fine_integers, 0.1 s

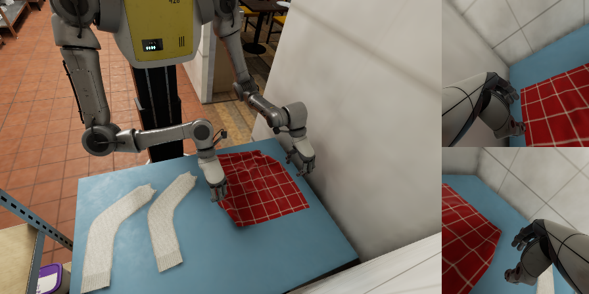R 547 11 961, 0 -1 -100, 100 -4 0, 50, tips 13 18 134, 25 84 135, 6 84 135, -11 84 131. L 600 357 961, 0 0 -100, -99 -12 0, 49, tips 13 -18 134, 25 -84 135, 7 -83 135, -11 -85 131. Base. Camera 872 -219 1642, -54 38 -75, 48 87 10
54731,1126,96053,22622,21738,-70,5003,1314,1764,13436,2480,8387,13546,644,8388,13535,-1130,8398,13146,59964,35669,96115,-23511,20809,-25,4911,1328,-1823,13388,2486,-8364,13527,659,-8345,13500,-1128,-8452,13113,0,0,0

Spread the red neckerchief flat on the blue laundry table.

55859,1726,95777,22625,21738,-72,4522,1414,2164,13436,2480,7987,13546,644,7988,13535,-1130,7998,13146,61018,35601,95807,-23513,20811,-19,4558,1428,-2123,13388,2486,-8063,13527,659,-8045,13500,-1127,-8152,13113,0,-6,-3
